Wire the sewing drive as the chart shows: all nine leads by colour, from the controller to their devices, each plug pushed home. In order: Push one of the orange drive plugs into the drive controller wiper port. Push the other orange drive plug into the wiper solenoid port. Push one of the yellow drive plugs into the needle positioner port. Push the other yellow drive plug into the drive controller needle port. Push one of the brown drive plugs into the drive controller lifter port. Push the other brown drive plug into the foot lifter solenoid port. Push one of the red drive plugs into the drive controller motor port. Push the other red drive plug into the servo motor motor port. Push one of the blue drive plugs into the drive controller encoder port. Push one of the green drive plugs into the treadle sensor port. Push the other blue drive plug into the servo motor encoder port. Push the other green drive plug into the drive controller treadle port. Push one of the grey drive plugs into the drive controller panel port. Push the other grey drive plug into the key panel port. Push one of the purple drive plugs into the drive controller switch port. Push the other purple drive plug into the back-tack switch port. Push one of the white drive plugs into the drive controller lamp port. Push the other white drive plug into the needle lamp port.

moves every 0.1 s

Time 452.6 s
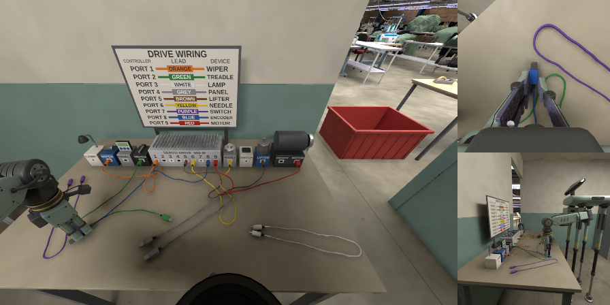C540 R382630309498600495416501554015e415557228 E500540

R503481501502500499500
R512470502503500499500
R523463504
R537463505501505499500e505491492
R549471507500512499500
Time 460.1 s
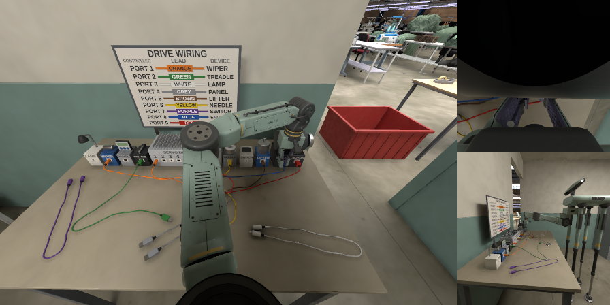C540 R560621379500600501600500500015e482564334 E500540

hold
hold
hold
R500500500
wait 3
R500500500500500500510
R500500500500500500507
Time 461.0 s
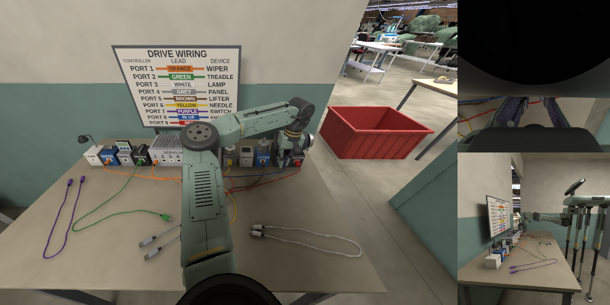C540 R560621379500600501600500500015e482564334 E500540

hold
hold
hold
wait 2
R500498500
R500495500
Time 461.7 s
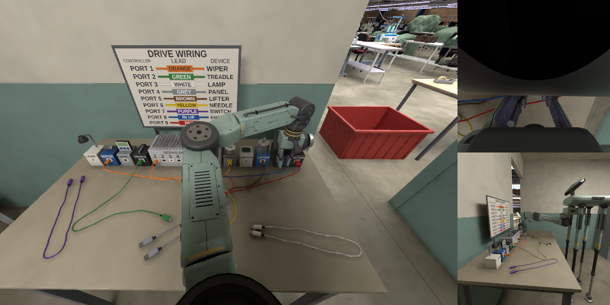C540 R560621379500600501600500500022e482564334 E500540

R500488499
R500482497
R500480493
R500482489
R500488492
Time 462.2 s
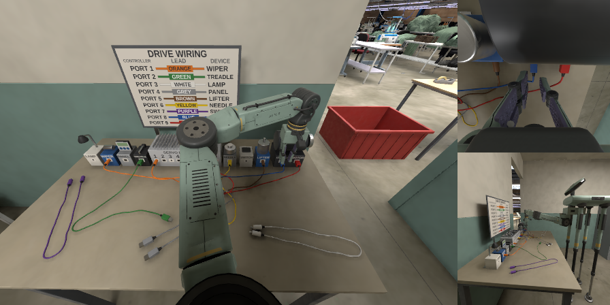C540 R560612376500600501600500500022e481560333 E500540

R500495497
hold
hold
R495500493500502500534e492496497
R488500485499503500500
R479499476499505500500
